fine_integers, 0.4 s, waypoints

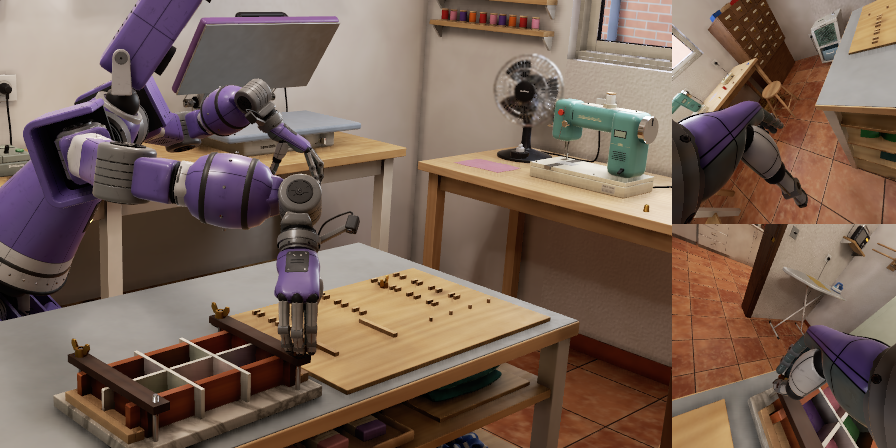R 514 -654 97, 7 -8 -99, -7 -99 7, 10, tips 15 34 124, 21 58 125, 4 59 126, -12 60 121. L 455 302 122, 0 0 -100, -100 0 0, 96, tips 15 12 123, 21 -106 124, 4 -106 125, -13 -107 122. Base. Camera 525 -1984 654, 2 96 -27, 100 0 4
51403,-65351,9682,30606,-1020,1169,965,1535,3422,12400,2083,5832,12543,398,5943,12558,-1249,5962,12125,45501,30162,12150,22227,-22193,-34,9600,1502,1197,12309,2110,-10565,12424,397,-10618,12530,-1255,-10692,12154,0,0,0

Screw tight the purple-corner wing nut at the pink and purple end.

51296,-65827,9697,30035,-6657,1320,0,1558,4087,12227,2081,5325,12446,398,5629,12471,-1258,5456,12104,45532,30166,12125,22225,-22190,-32,9600,1500,1196,12309,2112,-10563,12425,397,-10616,12531,-1257,-10692,12153,0,0,0
